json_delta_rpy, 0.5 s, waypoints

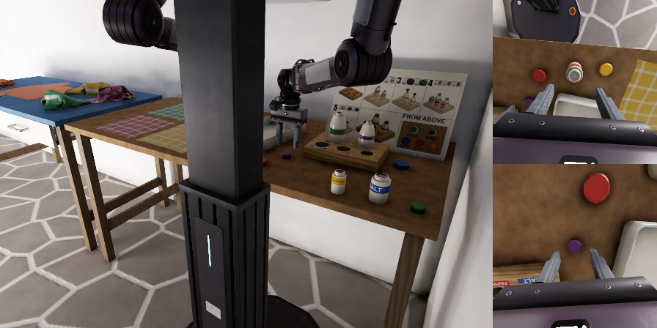R 331 101 854, 0 0 -100, -5 100 0, 50. L 201 243 947, 0 0 -100, -5 100 0, 70. Base. Camera -566 -395 1232, 73 55 -41, 60 -80 -1

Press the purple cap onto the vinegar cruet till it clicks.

{"right": {"position": {"x": -4.0, "y": 0.3, "z": -38.5}, "rotation": {"roll": 0.3, "pitch": 0.0, "yaw": 0.0}}, "left": {"position": {"x": 0.4, "y": 0.2, "z": -0.2}}, "base": {"forward": 0.2, "left": 0.0, "turn_left": 0.0}}
